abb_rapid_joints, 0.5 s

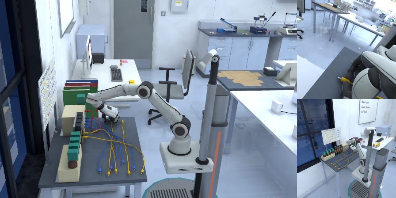R joints 23 42 71 -67 118 122, 538 -352 -3, 1 -24 -97, -100 -6 0, 0, tips 24 53 153, 26 80 156, 9 62 100, -14 57 90, -30 55 81. Torso joints 347. Base. Camera 560 1735 1109, -14 -91 -40, -99 13 4
MoveAbsJ [23.4,42.3,71.1,-66.5,118.4,122.1], vmax, fine, tool0;
g_MoveTo 0.0;
Set_thumb [24.4,52.5,153.3];
Set_index [26.4,79.5,155.6];
Set_middle [9.2,61.9,100.5];
Set_ring [-13.7,56.8,90.4];
Set_little [-29.6,55.4,81.4];
Set_torso [347.1];
Set_base [0.0,0.0,0.0];

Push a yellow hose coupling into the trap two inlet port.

MoveAbsJ [22.3,38.2,70.5,-70.6,123.1,115.2], vmax, fine, tool0;
g_MoveTo 0.4;
Set_thumb [27.5,72.8,142.1];
Set_index [30.3,59.5,143.6];
Set_middle [9.3,61.9,92.4];
Set_ring [-14.5,57.8,82.6];
Set_little [-29.4,57.3,74.8];
Set_base [0.2,0.0,0.0];
